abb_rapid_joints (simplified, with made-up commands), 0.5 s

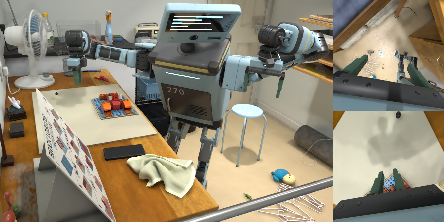R joints 128 88 -73 117 -77 113 -78, 360 -463 113, 0 1 -100, -94 -33 0, 27. L joints 37 121 22 116 131 -100 34, 333 384 227, 0 0 -100, 0 -100 0, 110. Torso joints 380. Base. Camera 1498 499 645, -83 -36 -42, -41 91 5
T_ROB_R: MoveAbsJ [128.1,88.4,-73.0,116.8,-76.8,112.7,-78.1], v10, fine, tool0;
T_ROB_R: g_MoveTo 26.7;
T_ROB_L: MoveAbsJ [36.9,120.8,21.5,116.2,131.2,-99.8,33.8], v10, fine, tool0;
T_ROB_L: g_MoveTo 110.0;
Set_torso [380.1];
Set_base [0.0,0.0,0.0];

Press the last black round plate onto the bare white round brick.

T_ROB_R: MoveAbsJ [124.9,95.9,-74.4,101.4,-86.0,111.2,-103.8], v300, fine, tool0;
T_ROB_L: MoveAbsJ [37.0,121.0,21.7,116.0,131.4,-100.0,33.7], v10, fine, tool0;
Set_torso [378.2];
Set_base [0.0,-0.1,0.0];
